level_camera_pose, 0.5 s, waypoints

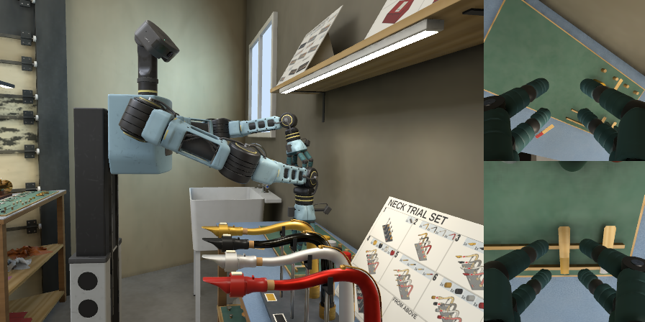R 206 355 1180, 0 100 0, 11 0 -99, 30, tips 18 -23 131, 19 23 131, -19 23 131, -19 -22 131. L 250 150 1503, 26 96 -10, 60 -24 -76, 31, tips 18 23 131, 19 -23 131, -19 -23 131, -19 23 131. Base. Camera 427, 0 7 100, 100 -1 0
R551589545500600500511500401030t500500500i500500500m500500500r500500500 L563537626526596490560476424031t500500500i500500500m500500500r500500500 B500500500

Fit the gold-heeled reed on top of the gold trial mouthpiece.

R551600545500600500511500401029t500502500i500497500m500498500r500502500 L563538626526596490560476424030
